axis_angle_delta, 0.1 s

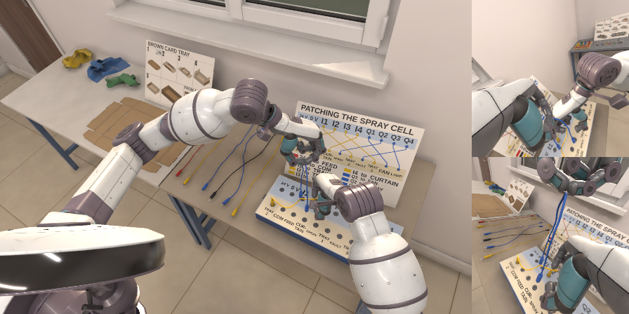R 650 -134 185, -13 22 -97, 87 49 -1, 18, tips 24 31 133, 25 85 135, 9 54 93. L 661 -86 355, -16 -18 -97, -74 67 0, 0, tips 24 -49 134, 28 -65 136, 9 -54 85. Base. Camera 165 -299 1084, 46 43 -78, 54 -83 -14

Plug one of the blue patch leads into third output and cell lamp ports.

right position: -0.7 0.8 0.0; rotation: 0.92 0.40 0.04 0.7; gripper: 1.2; thumb: 0.0 0.4 0.0; index: 0.0 -0.5 0.0; middle: 0.0 0.0 0.0
left position: 0.0 0.0 0.0; gripper: 0.0; thumb: 0.0 -0.3 -0.2; index: 0.1 0.3 -0.2; middle: 0.0 0.0 -0.1
base: 0.0 0.0 0.0
